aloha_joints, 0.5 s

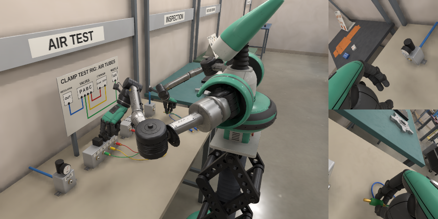R joints 80 45 -108 79 -117 93 -37, 484 -365 52, 0 0 -100, -21 -98 0, 6, tips 15 36 125, 24 57 127, 6 56 126, -10 43 56, -22 42 51. L joints 70 62 -65 119 49 -115 109, 440 314 254, 0 0 -100, -40 -92 0, 24, tips 15 -27 124, 24 -66 125, 6 -66 125, -10 -41 66, -21 -39 60. Torso joints 372. Base. Camera -124 1016 798, 38 -82 -44, -90 -43 1
[1.218, 1.091, -1.140, 2.069, 0.854, -2.010, 1.909, 0.25, 0.015, -0.027, 0.124, 0.024, -0.066, 0.125, 0.006, -0.066, 0.125, -0.010, -0.041, 0.066, -0.021, -0.039, 0.060, 1.401, 0.787, -1.878, 1.384, -2.049, 1.619, -0.640, 0.06, 0.015, 0.036, 0.125, 0.024, 0.057, 0.127, 0.006, 0.056, 0.126, -0.010, 0.043, 0.056, -0.022, 0.042, 0.051, 0.372, 0.000, 0.000, 0.000]

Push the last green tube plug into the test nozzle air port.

[1.218, 1.091, -1.140, 2.069, 0.854, -2.010, 1.909, 0.25, 0.015, -0.026, 0.125, 0.024, -0.067, 0.125, 0.006, -0.066, 0.125, -0.010, -0.041, 0.066, -0.021, -0.039, 0.060, 1.401, 0.787, -1.879, 1.387, -2.050, 1.618, -0.638, 0.00, 0.016, 0.046, 0.122, 0.022, 0.049, 0.124, 0.006, 0.051, 0.123, -0.011, 0.042, 0.056, -0.022, 0.042, 0.051, 0.372, 0.000, 0.000, 0.000]
